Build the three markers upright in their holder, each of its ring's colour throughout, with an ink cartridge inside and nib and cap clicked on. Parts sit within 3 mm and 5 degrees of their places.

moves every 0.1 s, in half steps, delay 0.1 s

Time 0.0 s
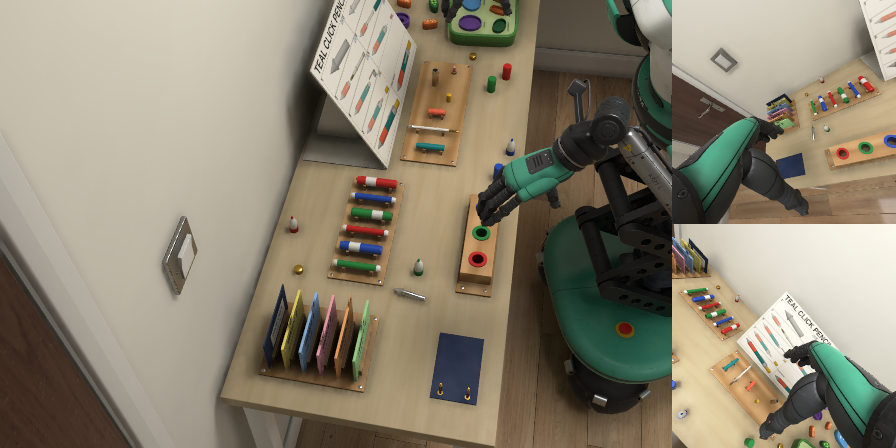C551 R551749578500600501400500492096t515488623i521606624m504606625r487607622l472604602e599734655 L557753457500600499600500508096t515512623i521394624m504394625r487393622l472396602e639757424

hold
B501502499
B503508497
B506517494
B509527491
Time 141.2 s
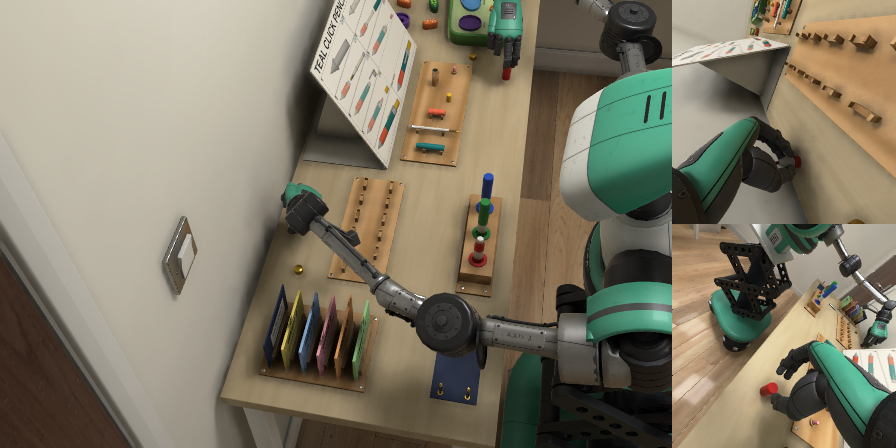C551 R577808614500600500492500400027t515525624i524568625m507568625r490540566l478539560e626762576 L455818502453587512470498405009t515468624i524445625m507442625r490460559l479460554e527776415

L501492502
L502482499
L507470496502502499500r499499499l500499499
L515458494502504499500
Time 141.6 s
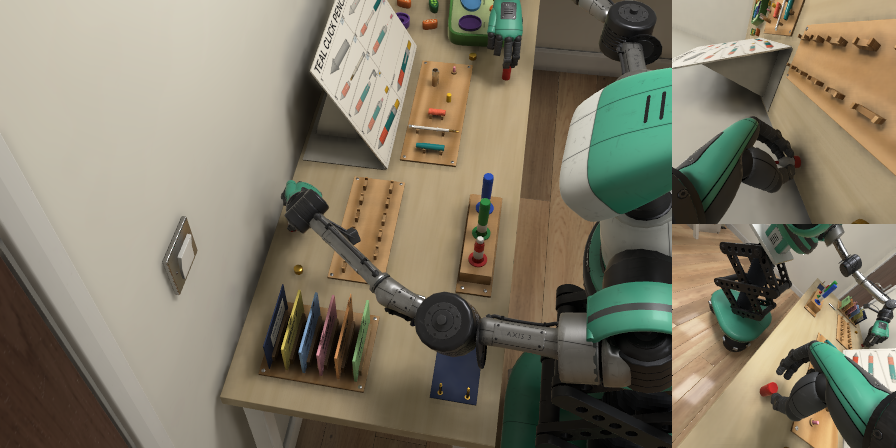C551 R577808614501600500492500400027t515525624i524568625m507568625r490540566l478539560e626762576 L455816502453587512470498405009t515467624i524445625m506442625r491459557l479460552e527776415

L531446491500508500500
L550442484500510500500
L571444478499514498500i499505499m500506498r500499499l500499499e484496430
L586450472499518498500t501489496m500507497e487498425
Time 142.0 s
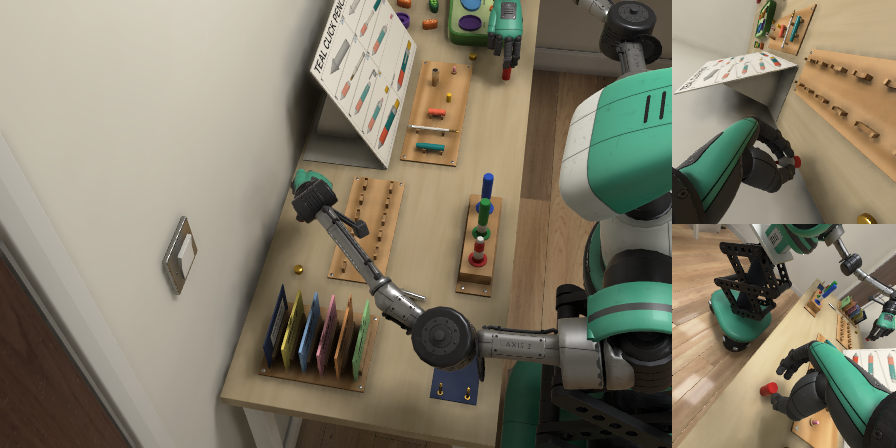C551 R577808614500600500492500400027t515525624i524568625m507568625r490540566l478539560e626762576 L463805500454587516465498406009t515467624i524445625m506442625r490458556l478459551e525775408

L595456469499522498500t501487496i499506498m500508497
L601460467499522496500t501486496
L603466467499520496500
L603470467499520496500
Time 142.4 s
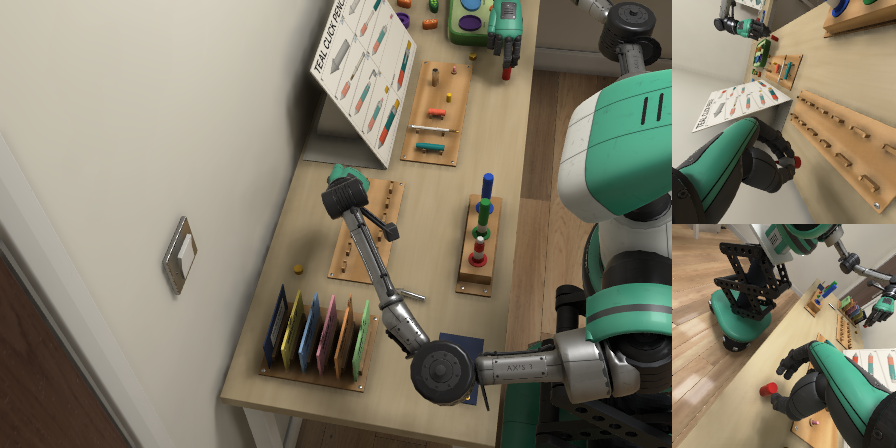C551 R577808614500600500492500400027t515525624i524568625m507568625r490540566l478539560e626762576 L482796494457588522452498412008t515467624i524446625m506442625r490457556l478458551e523775393

L603474467499522496500e506502448
L604476464499522496500e507498452
L605478466499520496500e508500456
L607480466499520496500e508504462
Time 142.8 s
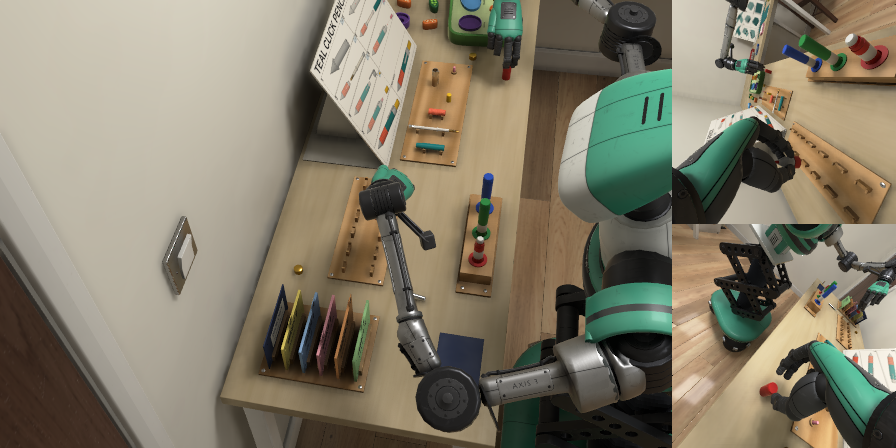C551 R577808614501600500492500400027t515525624i524568625m507568625r490540566l478539560e626762576 L502791488461588527441499420008t515467624i524446625m506442625r490457556l478458551e525775382

L607484466499522496500e509504464
L605486466499522498500
L605486466499520496500
L605490466499520496500
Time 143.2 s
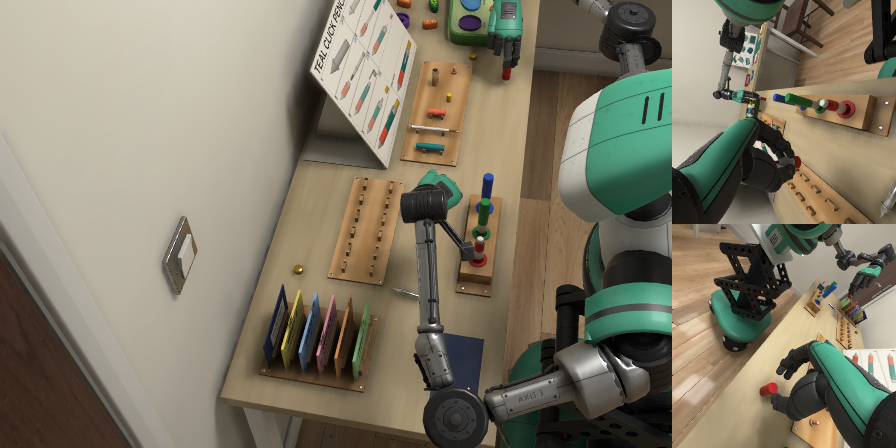C551 R577808614500600500492500400027t515525624i524568625m507568625r490540566l478539560e626762576 L524788481466588532430499429008t515467624i524446625m506442625r490457556l478458551e527776375

L595496469499520496500
L584502474499518498500
L563508480499512498500
L544512488499508498500t501489496i499504498e505502488
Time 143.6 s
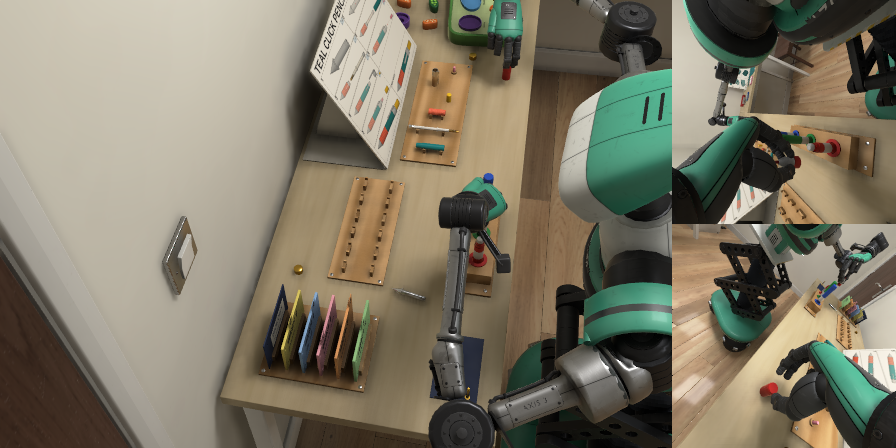C551 R577808614501600500492500400027t515525624i524568625m507568625r490540566l478539560e626762576 L542788476471589536421499438008t515467624i524446625m506442625r490457556l478458551e528778371

L523512493t501491497i499503499m500507497
L510510497m500506497
L502508499t500491498
Lm499506497
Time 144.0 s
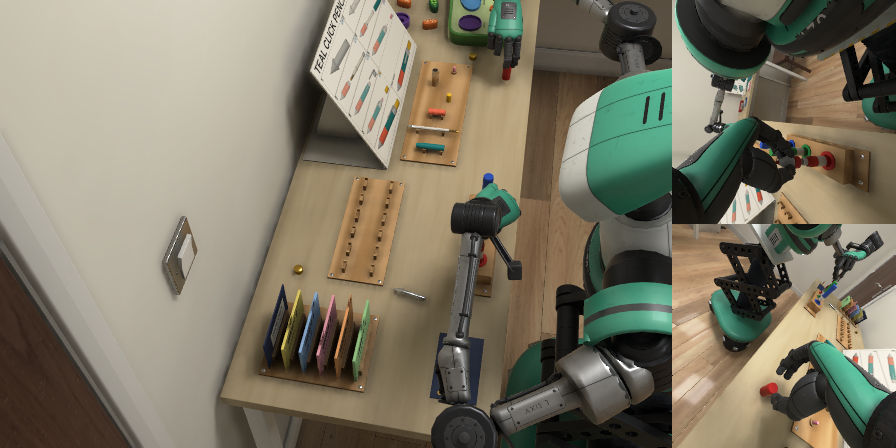C551 R577808614500600500492500400027t515525624i524568625m507568625r490540566l478539560e626762576 L547790474473589536420500440009t515468624i524445625m507442625r490457556l478458551e529778369

hold
hold
hold
L501502502495500497500
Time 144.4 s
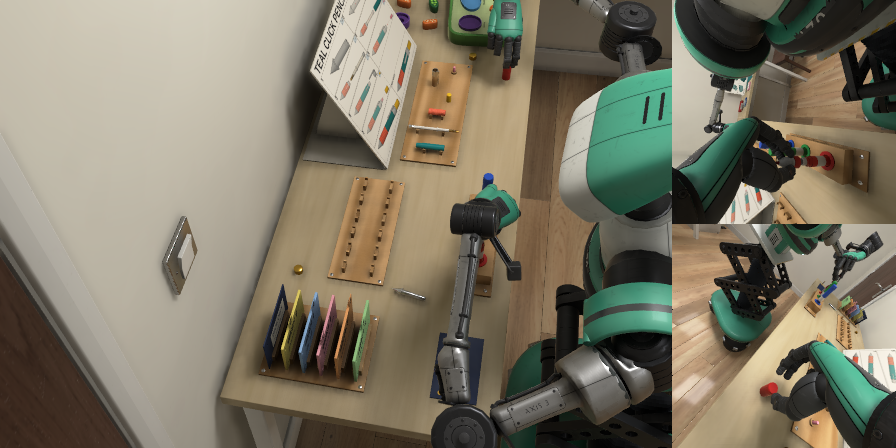C551 R577808614500600500492500400027t515525624i524568625m507568625r490540566l478539560e626762576 L546790474473589536420500440009t515468624i524445625m506443625r490457556l478458551e529778369

L499506502491502496500
L499508502
L500510500498500499500
L502512499
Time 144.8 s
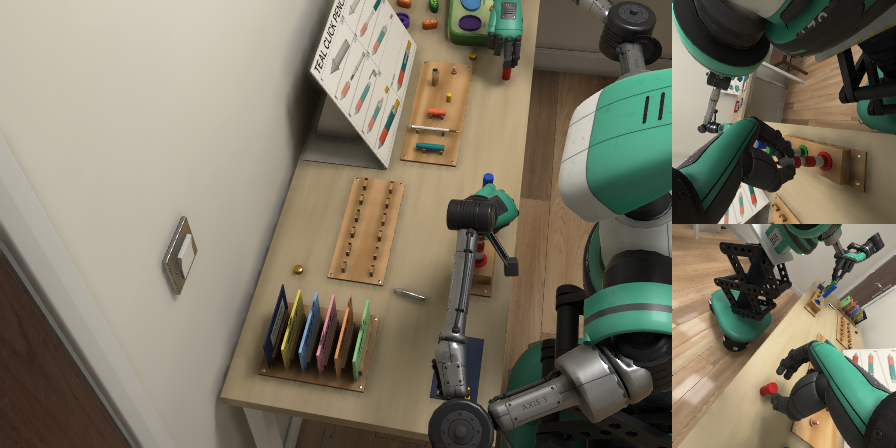C551 R577808614501600500492500400027t515525624i524568625m507568625r490540566l478539560e626762576 L546792475475591532420499441009t515468624i524445625m506443625r490457556l478458551e528778371

L501512498
L500512500
L500512500
L500512500
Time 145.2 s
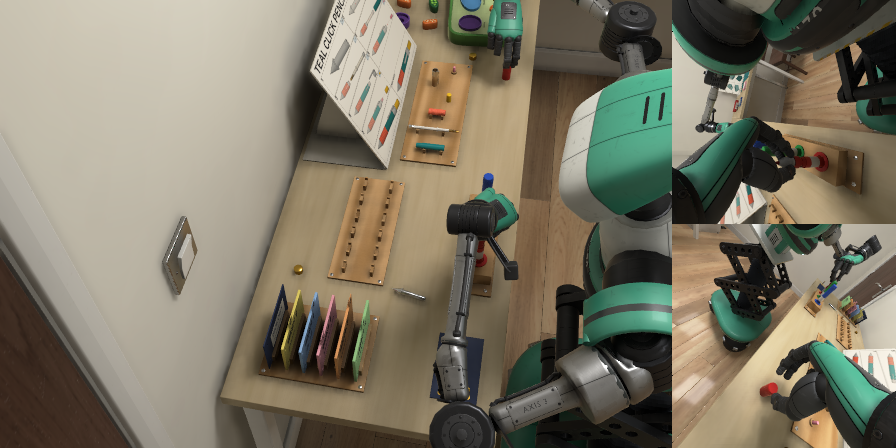C551 R577808614500600500492500400027t515525624i524568625m507568625r490540566l478539560e626762576 L546794475475591532420499440009t515468624i524445625m506443625r490457556l478458551e529779370

L500510500
L500510500
L500510500t500489497
L500500500500500500500t501487496i499504499m500507497
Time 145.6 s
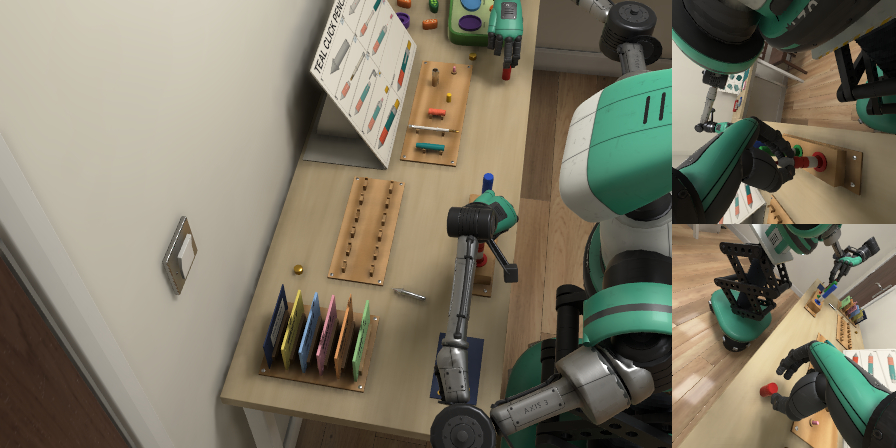C551 R577808614500600500492500400027t515525624i524568625m507568625r490540566l478539560e626762576 L546796475475591533420499440009t514468624i524446625m506442625r490457556l478458551e529780370

Lt502486495i499505498m500508496
L500494500
Lt501485496i499506498m500510496
hold
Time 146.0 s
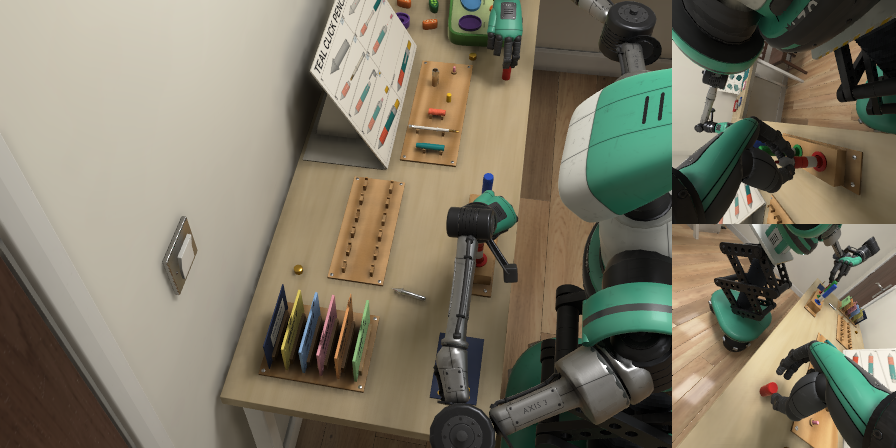C551 R577808614501600500492500400027t515525624i524568625m507568625r490540566l478539560e626762576 L546796475475591533420499440008t514467624i524446625m506442625r490457556l478458551e529780370

hold
Lt501486496i499504499m499509496
L500496500t501489496i499502499m499508496
L499492498t501489497
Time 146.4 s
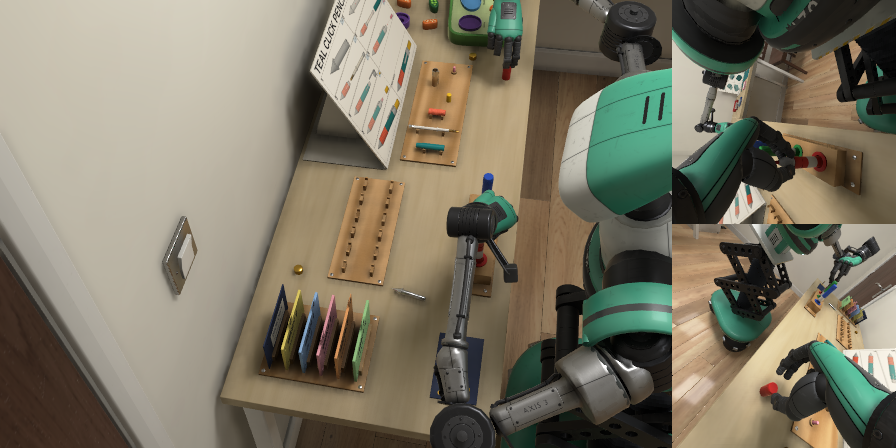C551 R577808614500600500492500400027t515525624i524568625m507568625r490540566l478539560e626762576 L546796475475591533420499440008t514467624i524446625m507442625r490457556l478458551e529780370

L499492498502500499500i499503499
L500496500504500499500m499507497
L500504500506498498500
L500508500
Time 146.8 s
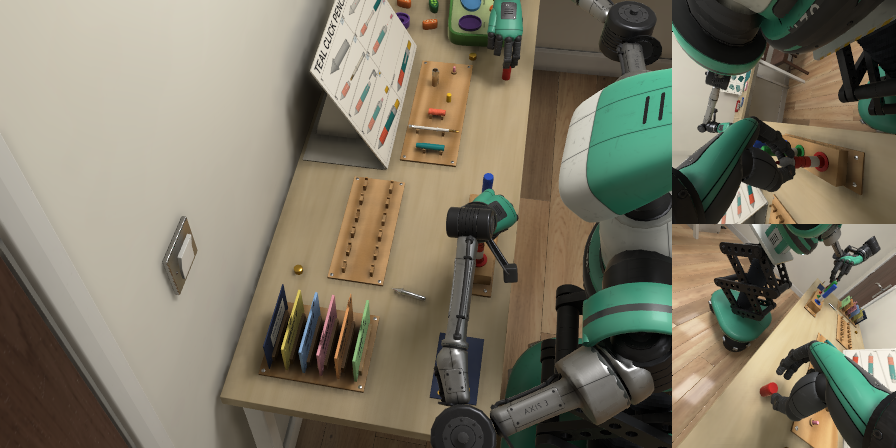C551 R577808614500600500492500400027t515525624i524568625m507568625r490540566l478539560e626762576 L546794475475591534420501440008t515468625i524446625m506442625r490457556l478458551e529780369

L499512498
L500512500
Lt502487496i499504498m500508496
L500500500500500500500t503485495i499505498m500509496
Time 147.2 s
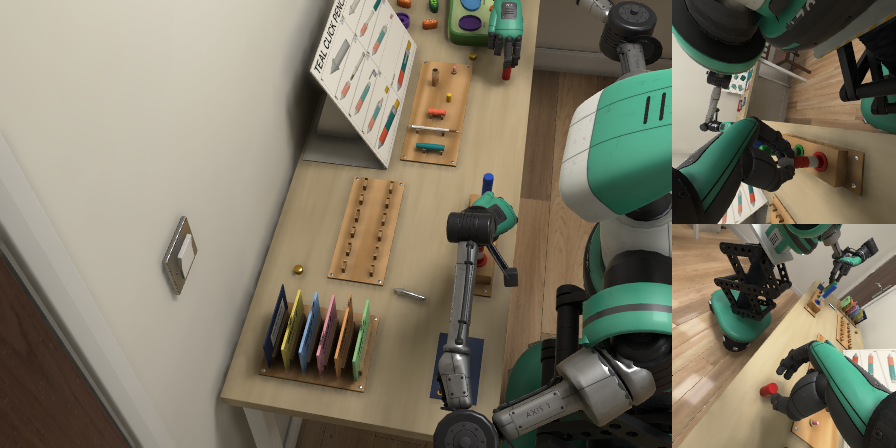C551 R577808614500600500492500400027t515525624i524568625m507568625r490540566l478539560e626762576 L546796475475590535420502440008t514467624i524446625m506442625r490457556l478458551e530781368

Lt503484495m500510495
hold
Lt502485495
hold
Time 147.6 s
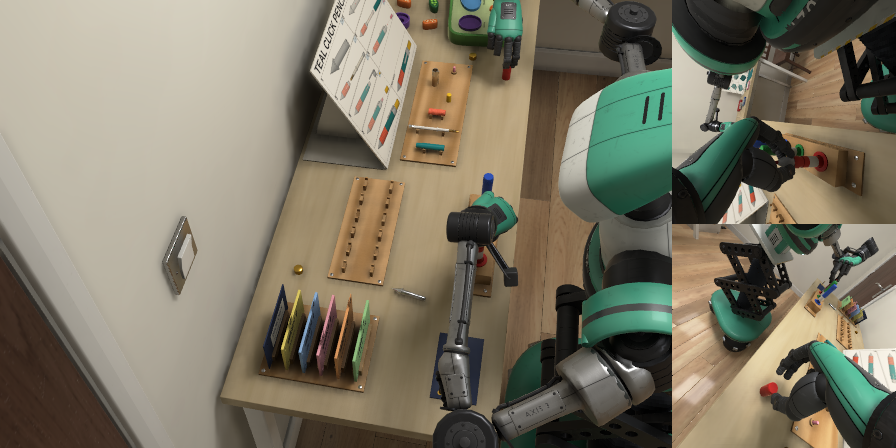C551 R577808614501600500492500400027t515525624i524568625m507568625r490540566l478539560e626762576 L546795475475590535420502440008t515467624i524446625m507442625r490457556l478458551e530781368

hold
hold
L500498500498502499500
L501494502
L501494502t502486496i498504499m499509496
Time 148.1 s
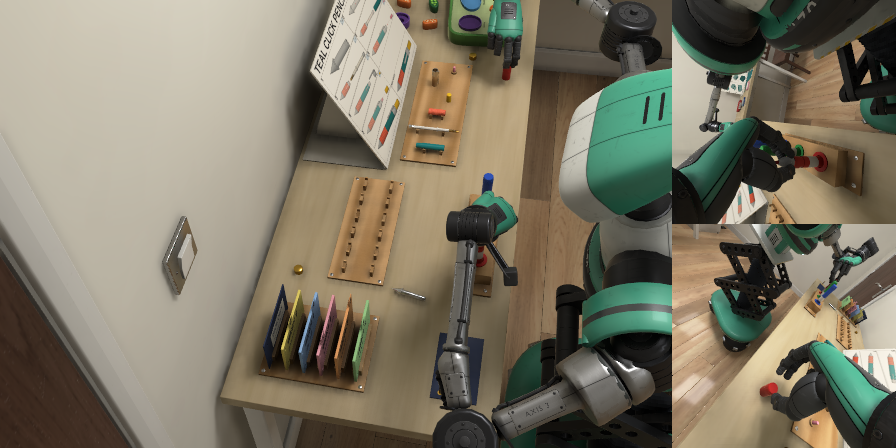C551 R577808614500600500492500400027t515525624i524568625m507568625r490540566l478539560e626762576 L546795475476591535420501440008t515467624i524446625m507442625r490457556l478458551e530781368

L501496502t501489497i499503499m499508497
L500502500
L500508500
L500512500
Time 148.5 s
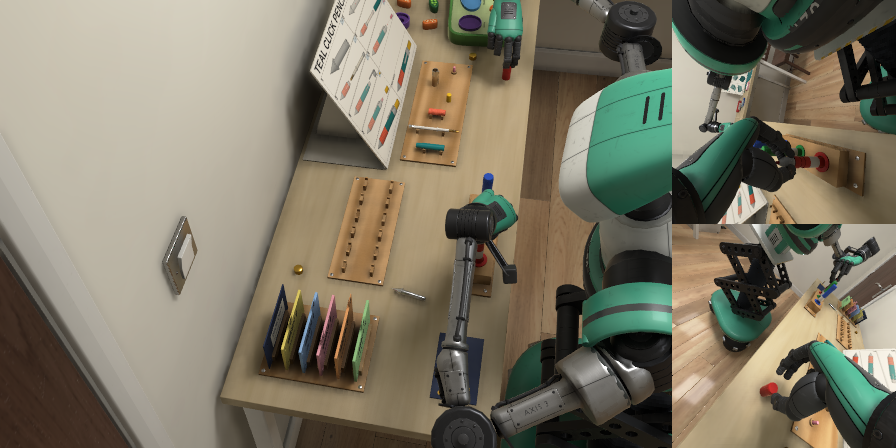C551 R577808614500600500492500400027t515525624i524568625m507568625r490540566l478539560e626762576 L546795475476591535420501440008t515468624i524446625m506443625r490457556l478458551e530781369

L502514499
L502514499t502486496i499504499m499509496
L498498501t503484495i498505498m499510495
L498490501t502487496i499504499m499509496
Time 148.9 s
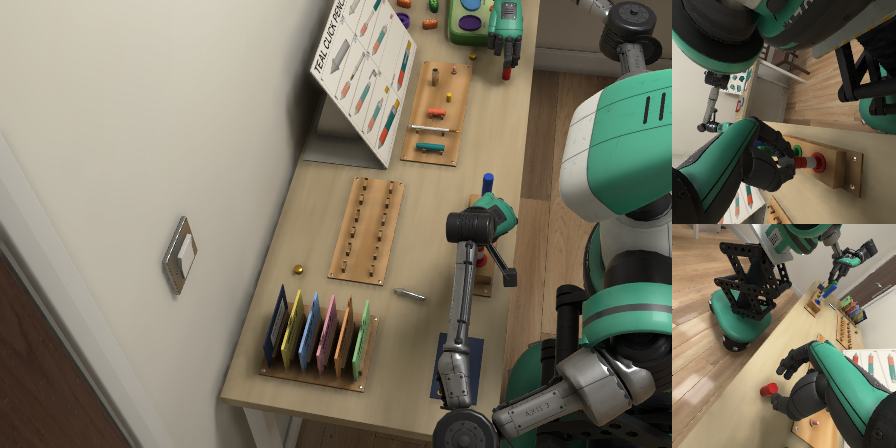C551 R577808614500600500492500400027t515525624i524568625m507568625r490540566l478539560e626762576 L546797475476591535420501440008t515467624i524446625m506443625r490457556l478458551e530782369

Lt501487496i499504498
Lm500508496
hold
hold
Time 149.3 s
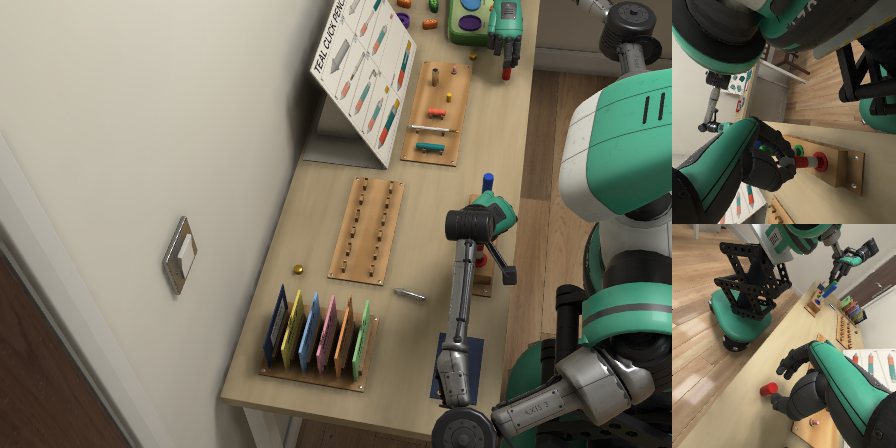C551 R577808614500600500492500400027t515525624i524568625m507568625r490540566l478539560e626762576 L546796475476591535420501440008t516467624i524446625m506443625r490457556l478458551e530782369

L500498500t499489497i499503499m500507497
L500494500
L502492499501500502500
L502494499504500505500
L501498498504500507500
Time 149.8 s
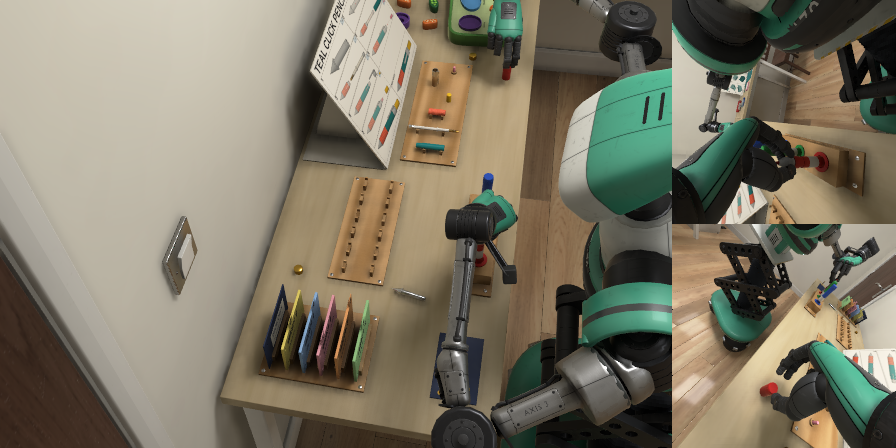C551 R577808614500600500492500400027t515525624i524568625m507568625r490540566l478539560e626762576 L546795475475590535420501440008t516468625i524446625m506443625r490457556l478458551e530781369

L499504498504500505500
L499510498
L500512500
Lt500488496m500507496
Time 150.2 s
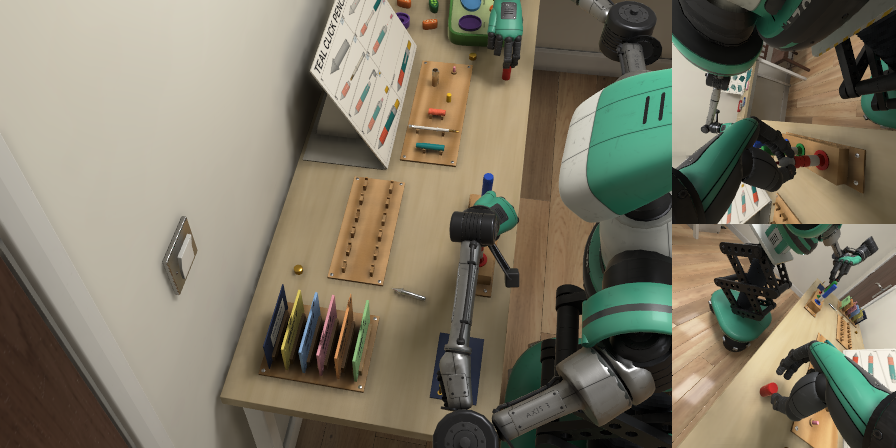C551 R577808614500600500492500400027t515525624i524568625m507568625r490540566l478539560e626762576 L546795475472589537420500440008t515468624i524446625m506443625r490457556l478458551e530782368

L500508500t500486496i499504499m500508496
Lt501485495m500509495
Lt501484495
L500500500i499504498
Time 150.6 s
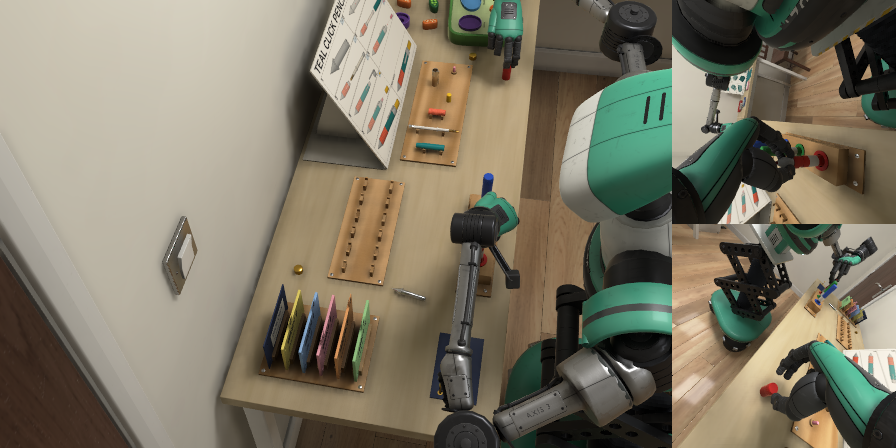C551 R577808614500600500492500400027t515525624i524568625m507568625r490540566l478539560e626762576 L546796475472589537420500440008t515467624i524446625m507443625r490457556l478458551e531782368

hold
L498500501500500500500
hold
hold
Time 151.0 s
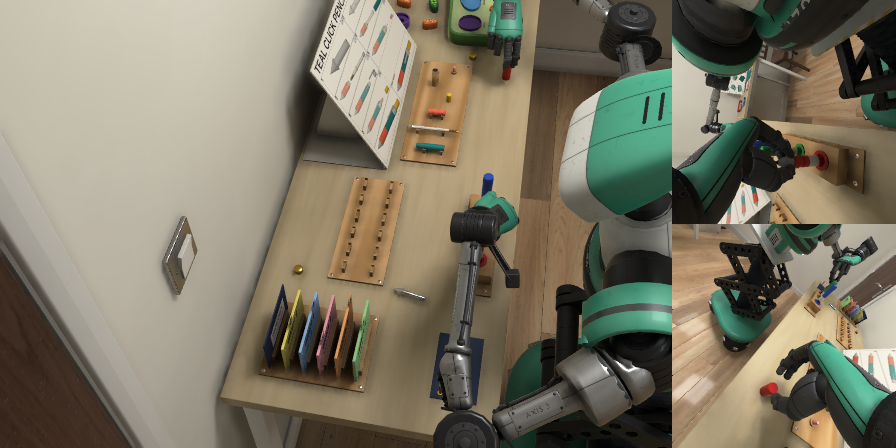C551 R577808614501600500492500400027t515525624i524568625m507568625r490540566l478539560e626762576 L546795475472589537420500440008t515467624i524446625m507442625r490457556l478458551e530782368

hold
Lt500489497i499502500m499508497
L500498500
L502496499498500499500
L502496499495500497500
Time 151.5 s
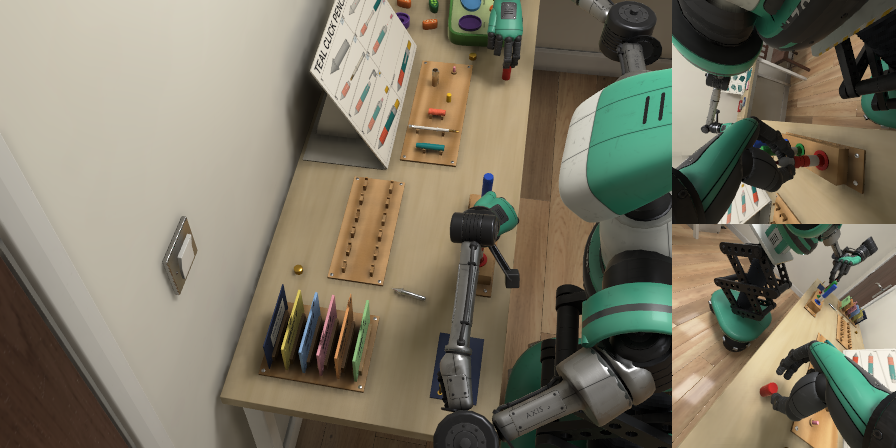C551 R577808614500600500492500400027t515525624i524568625m507568625r490540566l478539560e626762576 L546795475472589537420500440009t515467624i524446626m507442625r490457556l478458551e530782368

L502500499495500497500
L501506498
L499510498
L499512498
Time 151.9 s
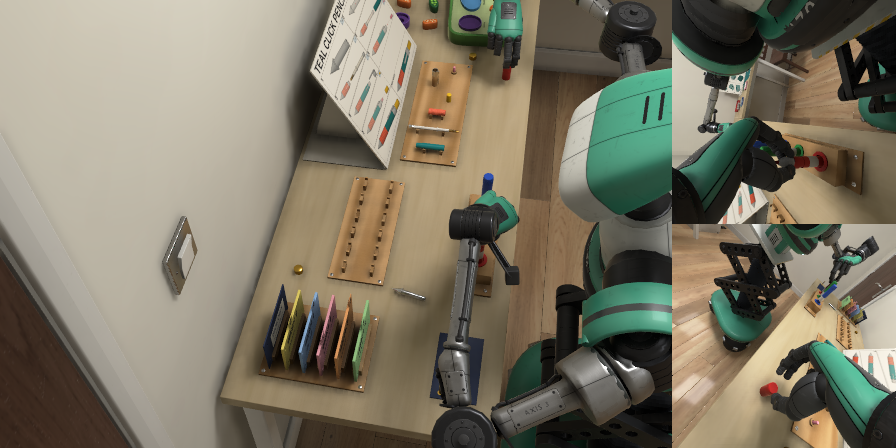C551 R577808614500600500492500400027t515525624i524568625m507568625r490540566l478539560e626762576 L547795475474590535420499440009t515468624i524446626m507442625r490457556l478458551e530781369

L500514500t501487496i499504499m499509496
L500500500t502485495i499504498m499510495
Lt502484495
hold
